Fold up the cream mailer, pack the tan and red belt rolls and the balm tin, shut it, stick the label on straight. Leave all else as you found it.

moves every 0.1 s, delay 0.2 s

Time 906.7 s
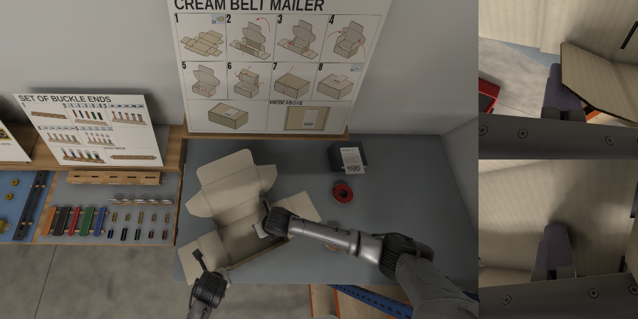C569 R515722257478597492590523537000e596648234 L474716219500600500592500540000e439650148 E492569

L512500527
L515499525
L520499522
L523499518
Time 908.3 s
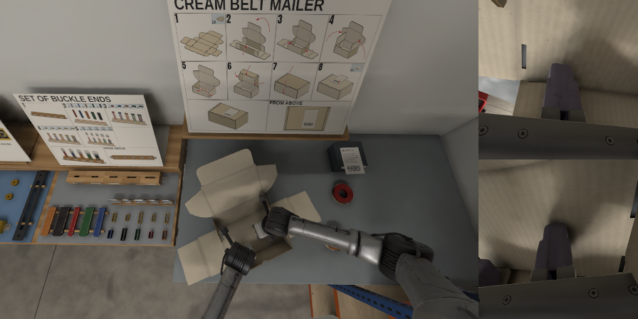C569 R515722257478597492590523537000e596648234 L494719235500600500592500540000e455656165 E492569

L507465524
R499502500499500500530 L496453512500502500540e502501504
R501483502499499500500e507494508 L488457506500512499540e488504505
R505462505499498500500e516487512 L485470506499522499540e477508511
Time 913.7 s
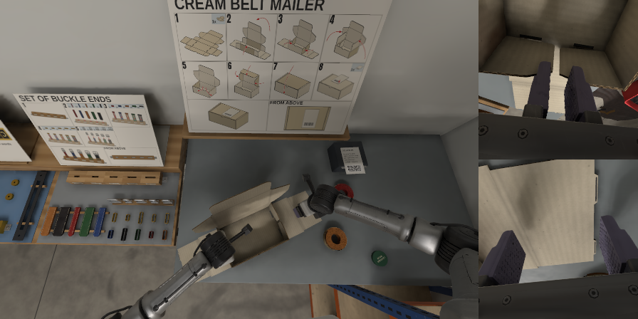C569 R561718276497600499592503540083e620630237 L479705241501600500539500408019e416659189 E492569

R500515499
R500515500
R500512499499500500492 L498505500
R499509500
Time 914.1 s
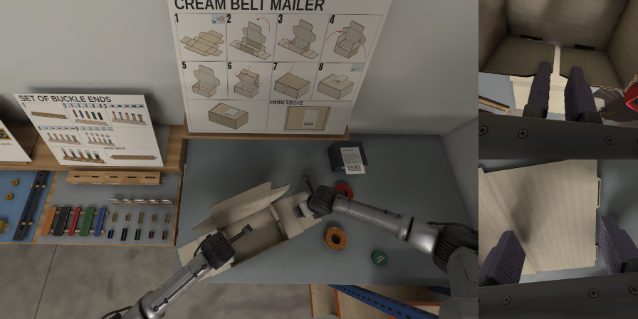C569 R561722276497600499592503540083e619631238 L479705241501600501539500408019e416659189 E492569

R498509499500500501487
hold
L498505500
hold
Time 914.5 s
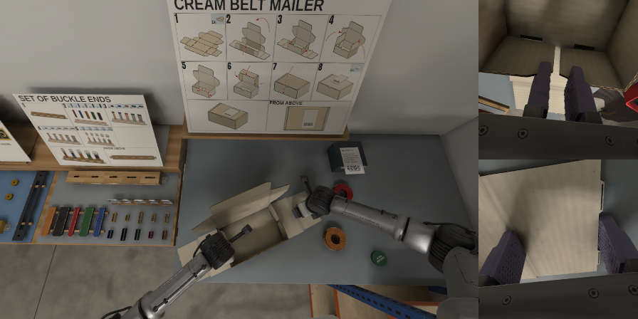C569 R561723276497600499592504539075e618632238 L479706241501600501539500408019e416659189 E492569

hold
hold
R495510497499500501506
hold
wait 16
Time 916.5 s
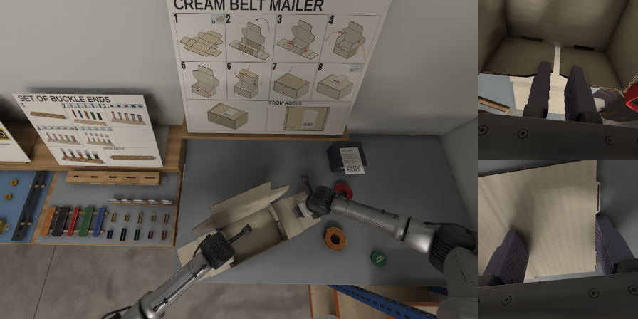C569 R561723276497600499592503539074e618632238 L480706241501600501539500408019e416659189 E492569

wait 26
R495509497
R495508497501500498500
R495507497503500494490
R495505497505500490500
R494503497506500487500
R494502496507500484500
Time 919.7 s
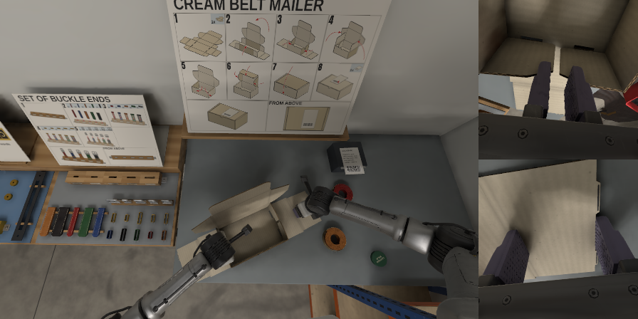C569 R561722276501600500592499539074e617632238 L480705241501600501539500408019e416659189 E492569

R493501496508500482500
R492501496508500481500
R492501496508500481500
R491502495508500482500
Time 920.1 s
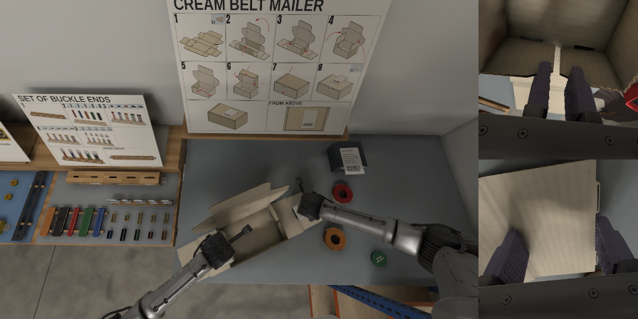C569 R561720276524597510589474538073e613635238 L480706241501600501539500408019e416659189 E492569

R491503495508500482505
R490503495507500482500
R491503495506500485490
R499497499499499501494e505496503
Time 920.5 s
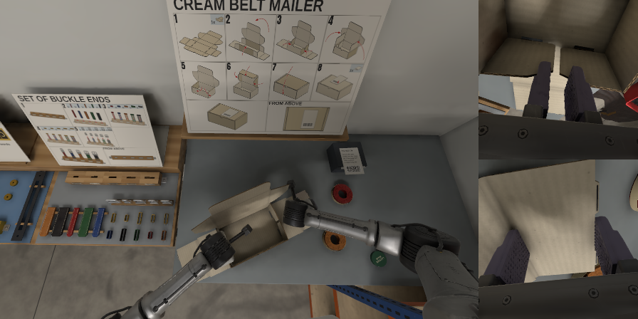C569 R559717276551583522577445532072e604642239 L480706241501600501539500408019e415659189 E492569

R508491502491499518482e532477501
R516487506488500526500e544466498
R518488507488500528468e542465496
R514493506487500529500
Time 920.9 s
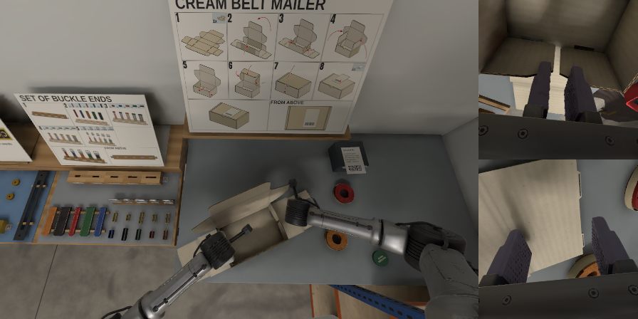C569 R561714276541590517582456536068e608639240 L479705241501600501539500408019e416659189 E492569

R514495505487500529460
R514497506487500529460
R514499506488500527460
R512502506492501519460
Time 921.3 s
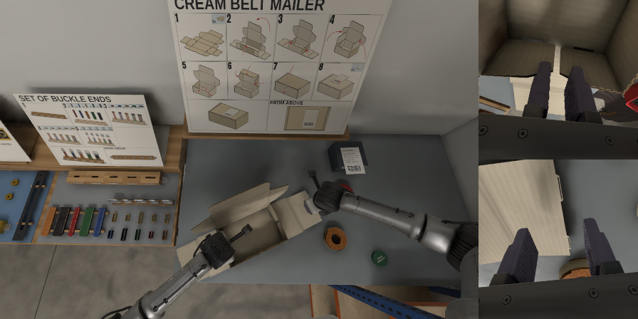C569 R567711279501600500592499540048e623626238 L479705241501600501539500408019e416659189 E492569

R511505505496501511466
R510507504497500507500
R510507504498500505500
R506504503499500503500
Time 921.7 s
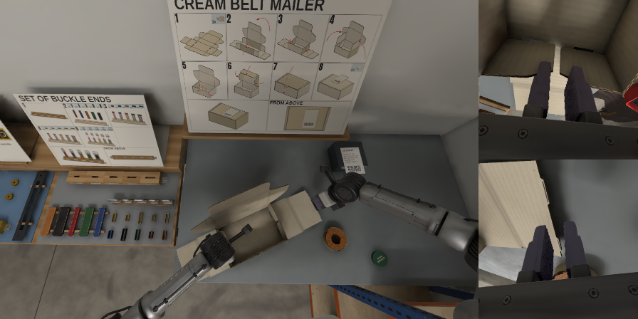C569 R572712281477597490589526538012e628620237 L479705241501600501539500408019e416659189 E492569

hold
hold
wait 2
R501501499
hold
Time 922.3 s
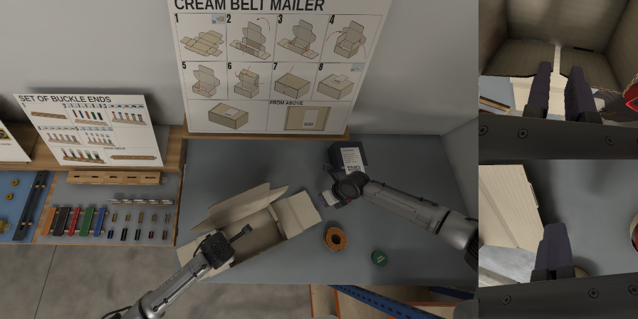C569 R574713282473596488588530538000e628620237 L479705241501600501539500408019e416659189 E492569

hold
hold
R496511498 L498505499
R493521497500500501500 L497505499
R489520495499500503500 L496505499
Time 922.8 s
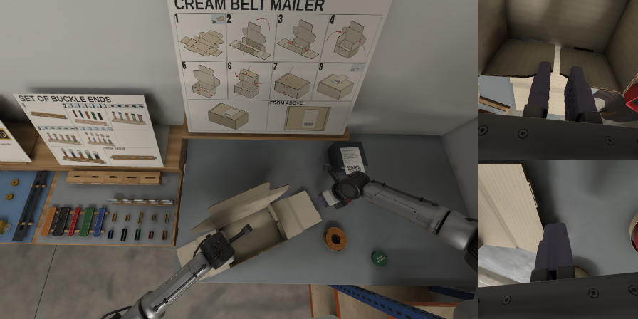C569 R574715282473596488588529538000e628621237 L479705241501600501539500408019e416659189 E492569

R489510496498500505510 L495505499
R488495496495500511509
R487482495492500517521
R484474493490500522500
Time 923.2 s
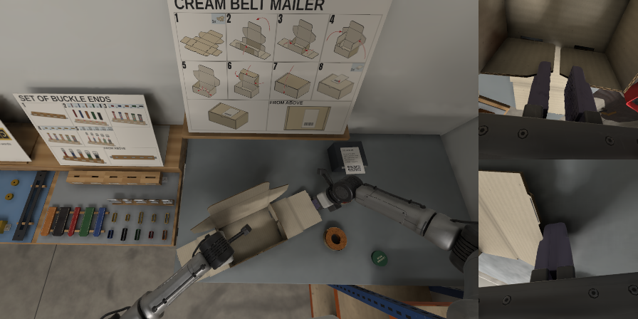C569 R570720280468594486586535537000e624625237 L479705241501600501539500408019e415659189 E492569

R478473490489500524528
R476474489491500521500
R476475490493500517531
R477477490495500512500
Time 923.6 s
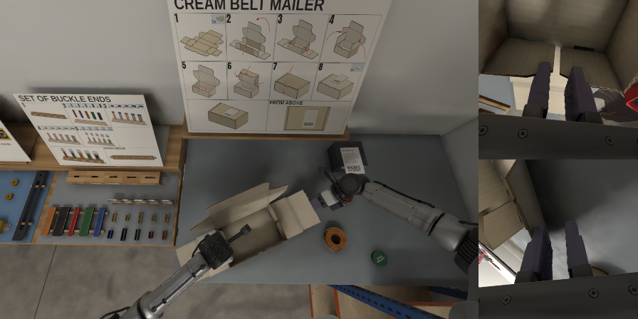C569 R563709277441577474571564530023e626623236 L479705241501600501539500408019e415658189 E492569

R478480490496500508527
R477484489498500505500
R475489489499500503522
R473492488e498502502
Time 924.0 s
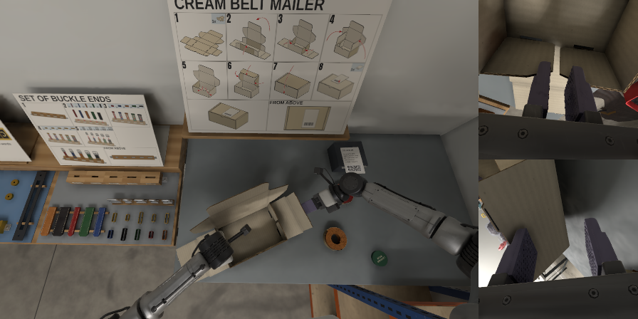C569 R554700273430565470560576525059e627623234 L478705241501600500539500408019e415658189 E492569

R472494488499500501508e497503503
R472497488500500500500
R472500488501500499500
R473504488502500496500
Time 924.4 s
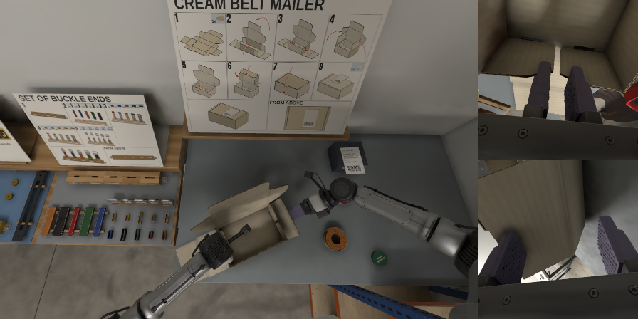C569 R543697269429563469558578525080e626624234 L479705241501600501539500408019e415658189 E492569

R474508488503500492494
R475511488505500489500
R476511489506500487489
R481510491508499482500
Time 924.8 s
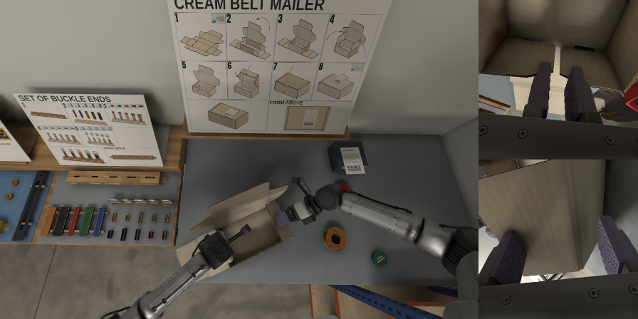C569 R530699263435571473566570528080e621629236 L479705241501600501539500408019e415658189 E492569

R487510495510499476484
R494511498512500473500
R498512499512501473495
R500514500512500474500
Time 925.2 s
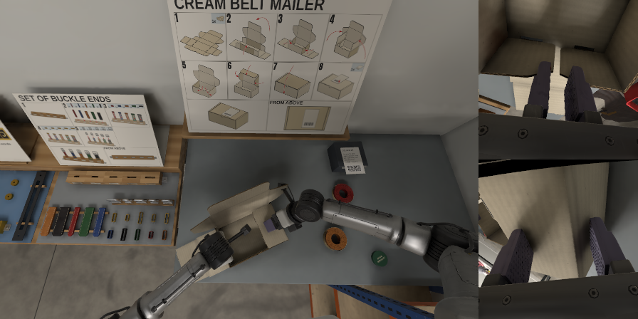C569 R525703261457588481581547535064e616633239 L479705241501600501539500408019e415658189 E492569

R501517501511500475491
R502521501509500479500
R503524501508500482485
R509524503508500481500
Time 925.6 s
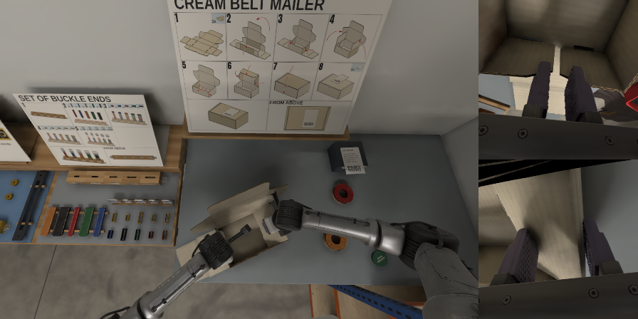C569 R525709261495600498592506539050e603642241 L479705241501600500539500408020e415658189 E492569

R511521504508500480482
R509513503506500486500
R506508502
R504505501500500499500
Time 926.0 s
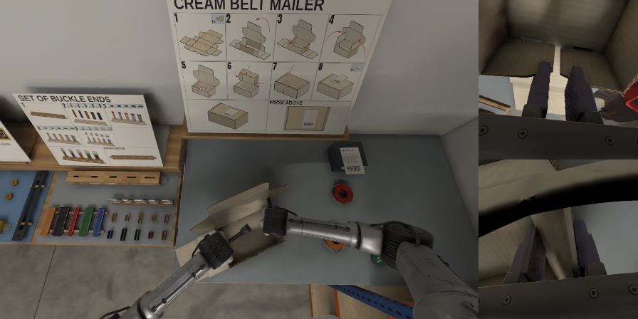C569 R529716263519598508590479538030e596646241 L479705241501600501539500408020e415658189 E492569

R505504501499500500490
R504503501498500504490
R502501500496500507490
R502501500496500509490
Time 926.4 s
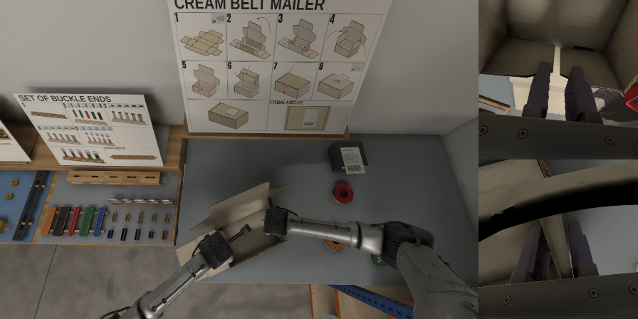C569 R530716263517598507590482539024e597645241 L479705241501600500539500408020e415658189 E492569

R502500500496500508491
R503500501498500504492
R503501501499500501493
R503501501500500499500
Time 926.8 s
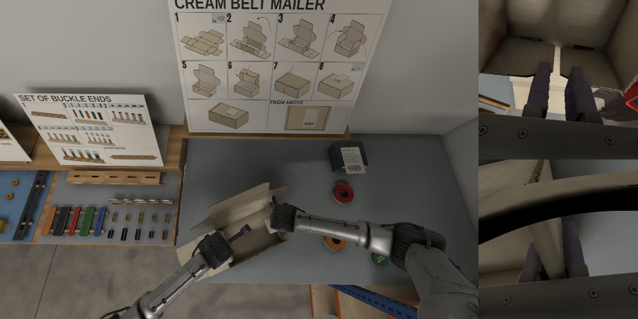C569 R529716263503600501592497539012e602643240 L478705241501600500539500408020e415658189 E492569

hold
hold
R503504501502500496513
R503506501503500493500
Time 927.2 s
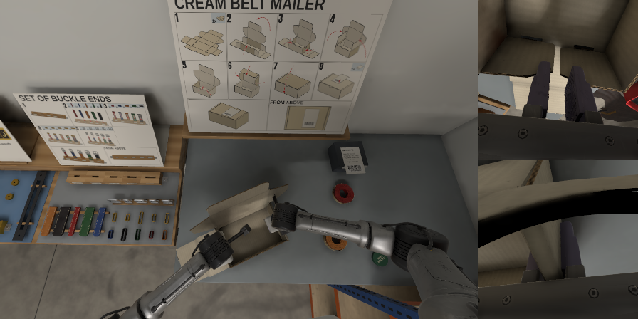C569 R529716263502600501592498539010e602643240 L478705241501600500539500408020e415658189 E492569

R504505501504500490500
R504504501504500489500e488504504
R504504501505500489500e488504505
R502503500504500491497
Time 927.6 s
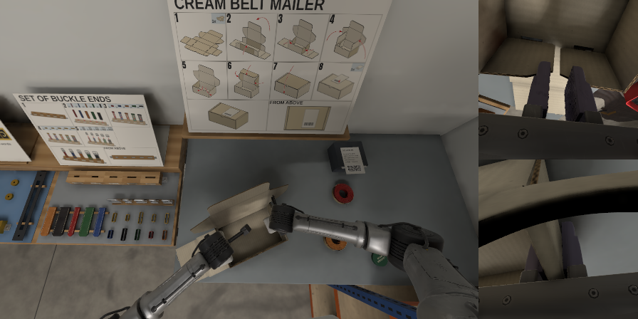C569 R530717263511599504591488539022e600644241 L478705241501600500539500408020e415658189 E492569

R501503500502500494500
hold
hold
hold
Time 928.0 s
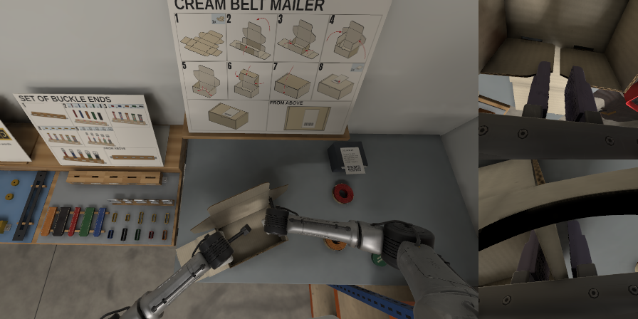C569 R531717264518598508590480539023e597645242 L478705241501600500539500408020e415658189 E492569

hold
hold
R502505500
R502508500
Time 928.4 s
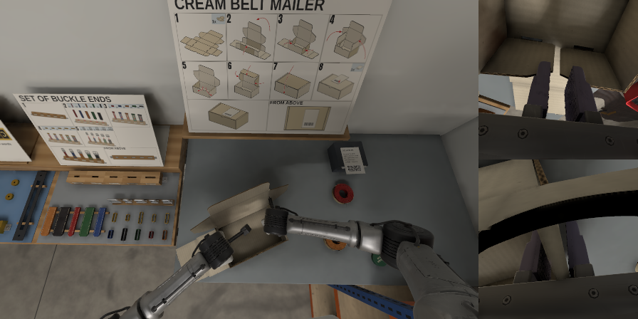C569 R531717264519598508590480538020e597645242 L478705241501600500539500408020e415658189 E492569

R502510500
R501512499500500500500
R501512499
R502512499500500499503
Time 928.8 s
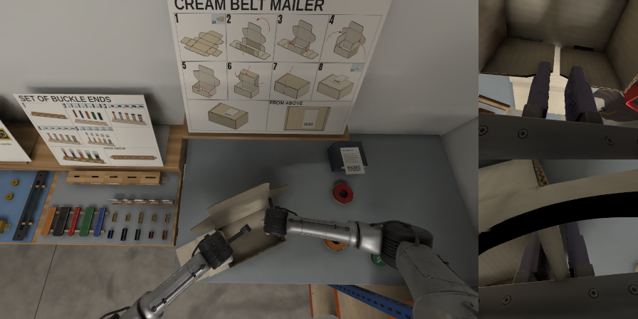C569 R530718264519598508590480538021e597646242 L478706241501600500539500408020e415658189 E492569

R502512500501500498500
hold
R502512499501500498500
hold
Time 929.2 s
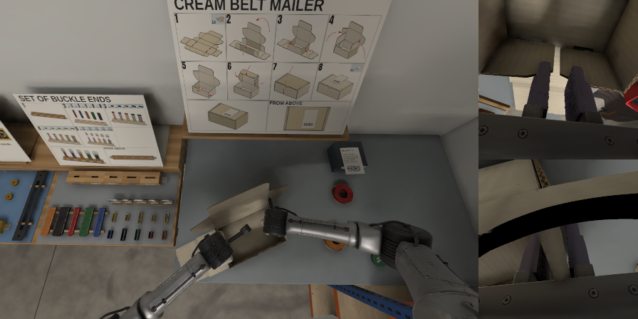C569 R531718264519598508590479538020e596646242 L479706241501600500539500408020e415658189 E492569

hold
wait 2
R499508498499500501518
R496504496498500503500
R494500495498501504500
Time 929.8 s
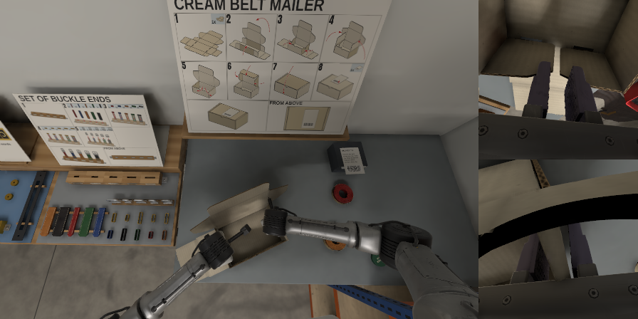C569 R531718264520598509590479538024e596646242 L479705241501600500539500408020e415658189 E492569

R493497495498501504511
R496499496500500499500
R500502499503500494482
R502503501503500495500
